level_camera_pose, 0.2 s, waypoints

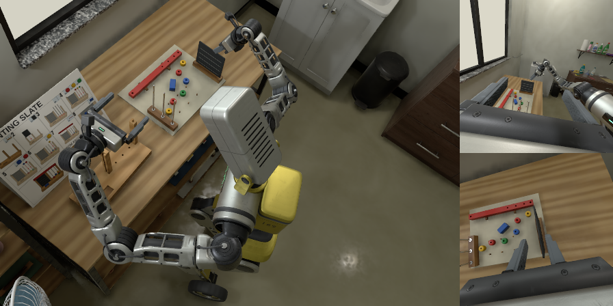R 188 1222 1095, -42 86 28, 57 1 82, 36. L -111 963 598, 52 7 85, 85 5 -53, 110. Base. Camera 2232, 17 88 44, 98 -18 0
R547805524458586528557501582036 L472741399552507585585505447110 B500500500

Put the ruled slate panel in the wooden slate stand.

R546809525459587529558500582036
